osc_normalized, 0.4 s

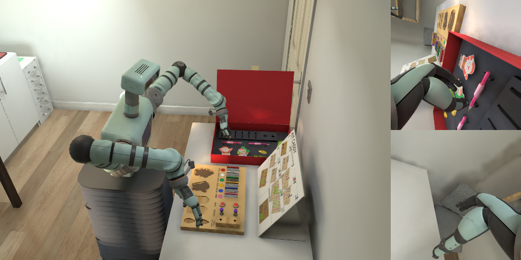R 400 -472 300, 0 0 -100, 64 -77 0, 81, tips 13 -10 103, 18 89 104, 3 90 105. L 487 296 66, 50 -1 -87, 1 100 0, 25, tips 13 -20 105, 18 -58 106, 3 -58 106. Base. Camera 562 -1288 1266, -13 80 -59, 99 14 -4

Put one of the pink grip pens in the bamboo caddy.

[0.002, 0.001, 0.000, 0.000, 0.000, 0.000, -1.00, 0.000, 0.000, 0.000, 0.000, 0.000, 0.000, 0.000, 0.000, 0.000, 0.004, -0.003, -0.260, 0.000, 0.000, 0.000, 0.35, 0.000, 0.000, 0.000, 0.000, 0.000, 0.000, 0.000, 0.000, 0.000, 0.000, 0.000, 0.000]
